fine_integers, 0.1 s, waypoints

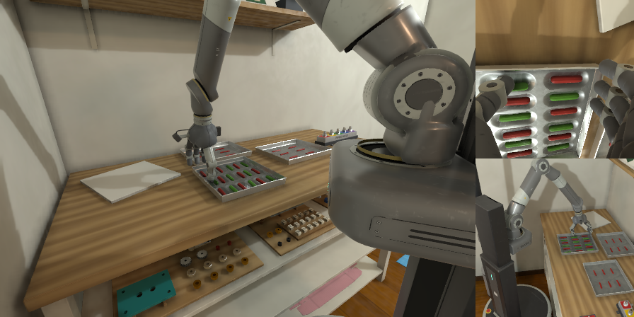R 589 -192 44, 16 -13 -98, 77 -61 21, 109, tips 0 -67 175, 30 65 178, 0 65 178, -30 66 178. Base. Camera 177 454 332, 37 -87 -32, -92 -38 -3
58873,-19157,4367,26553,12825,1292,10938,0,-6725,17515,3034,6547,17823,0,6543,17821,-3034,6561,17833,0,0,0

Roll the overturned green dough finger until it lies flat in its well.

58687,-19572,5061,26628,12835,1299,10988,0,-6776,17648,3034,6587,17819,0,6583,17817,-3034,6601,17829,25,0,-6
